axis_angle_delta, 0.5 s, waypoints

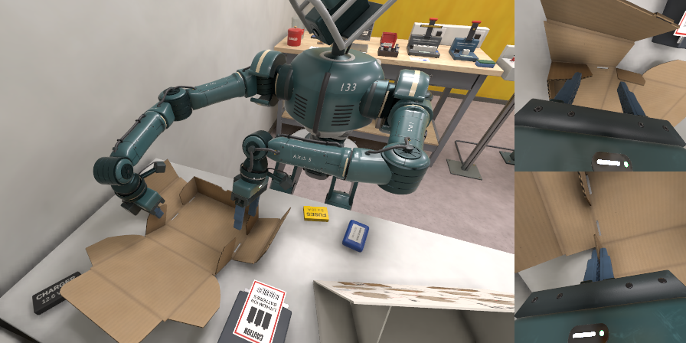R 543 -331 69, -25 2 -97, 5 100 1, 2. L 464 -84 96, 32 -3 -95, 95 -4 32, 66. Base. Camera 823 127 628, -67 -33 -66, -44 90 0

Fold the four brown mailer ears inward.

right position: -1.3 -0.2 -0.6; rotation: -0.10 -0.99 -0.08 13.0; gripper: 0.4
left position: -0.2 0.0 -1.2; rotation: 0.99 -0.11 0.10 0.4; gripper: 6.8
base: 0.0 0.0 0.0
